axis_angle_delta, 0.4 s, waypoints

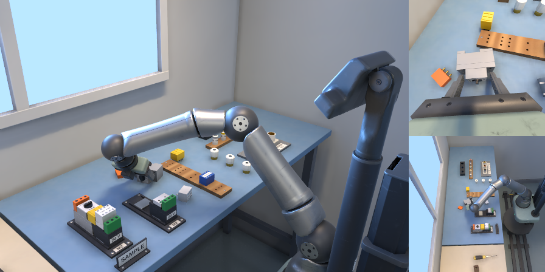R 621 118 34, 22 -60 -77, -94 -35 0, 60. Base. Camera -223 817 698, 57 -70 -43, -76 -64 2

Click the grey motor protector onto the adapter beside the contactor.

position: 0.2 -0.4 -1.2; rotation: 0.90 -0.30 0.31 0.1
